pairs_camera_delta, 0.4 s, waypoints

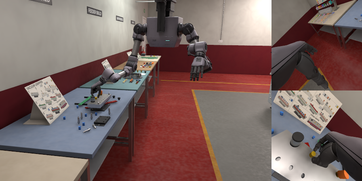R -334 49 1903, -1 97 24, -99 -4 9, 10, tips 14 29 124, 22 63 125, 5 45 63, -12 43 55, -28 41 51. L 395 -88 1524, -1 97 24, 41 -22 89, 96, tips 15 12 123, 26 -105 124, 5 -106 125, -16 -106 122, -40 -102 103. Base. Camera 615, 1 -97 -24

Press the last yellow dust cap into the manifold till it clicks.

R: position x=-16 y=-73 z=+145 rotation rx=+0.2 ry=+5.0 rz=+1.0 grip=+5 thumb thumb_x=+1 thumb_y=-4 thumb_z=+0 index index_x=+0 index_y=+5 index_z=+1 middle middle_x=+0 middle_y=-1 middle_z=+11 ring ring_x=+0 ring_y=-3 ring_z=+10 little little_x=+0 little_y=-3 little_z=+9 | L: position x=+0 y=+0 z=+0 index index_x=+0 index_y=+0 index_z=+0 middle middle_x=+0 middle_y=+0 middle_z=+0 | base forward=+0 left=+0 turn_left=+0.0
